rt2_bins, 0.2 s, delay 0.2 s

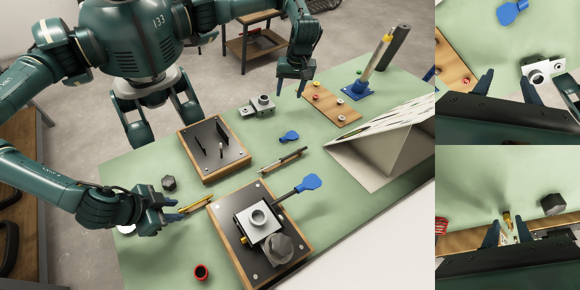R 532 -111 45, 0 58 -82, -100 0 0, 34. L 359 390 94, 0 -1 -100, -63 -78 1, 58. Base. Camera 782 -88 606, -55 25 -80, 47 88 -5

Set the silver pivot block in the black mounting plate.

0 128 128 124 128 128 129 237 112 110 130 130 128 128 121 128 128 128
